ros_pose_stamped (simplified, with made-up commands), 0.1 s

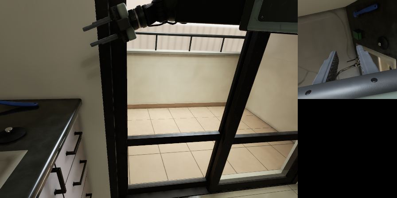R 82 832 1183, -66 66 -37, 26 -26 -93, 40. Camera -273 330 1236, 74 52 -43, 59 -80 5
pose: {position: {x: 0.0815, y: 0.8319, z: 1.1825}, orientation: {x: -0.764, y: -0.318, z: 0.215, w: 0.519}}
gripper: {position: 0.0397}

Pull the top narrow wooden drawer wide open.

pose: {position: {x: 0.0821, y: 0.8318, z: 1.1772}, orientation: {x: -0.763, y: -0.318, z: 0.215, w: 0.520}}
